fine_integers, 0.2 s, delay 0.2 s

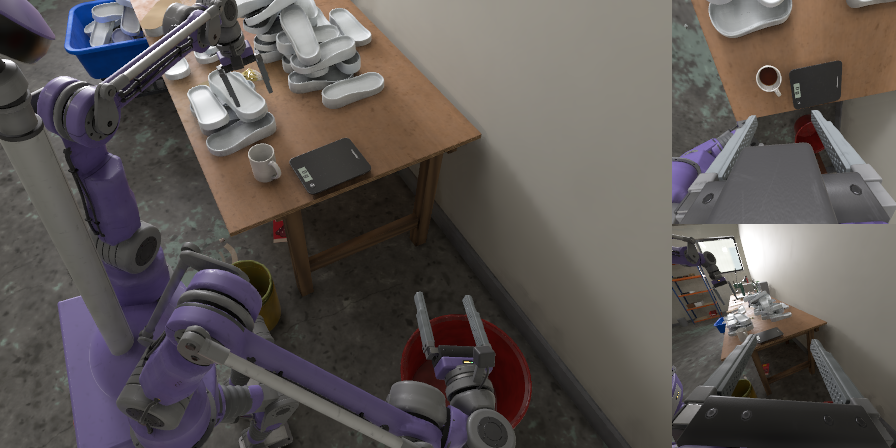R 434 -293 1015, 36 92 -14, 89 -38 -25, 80. L 335 441 986, 15 -5 -99, 99 -5 15, 80. Camera 124 -573 1775, 23 55 -80, 90 -43 -4
43426,-29317,101525,-16689,-8586,-12205,8000,33533,44125,98618,21807,20664,1103,8000

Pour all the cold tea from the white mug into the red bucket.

42572,-32220,101702,-17088,-8214,-12591,8000,34440,43677,98420,25159,19635,3140,8000
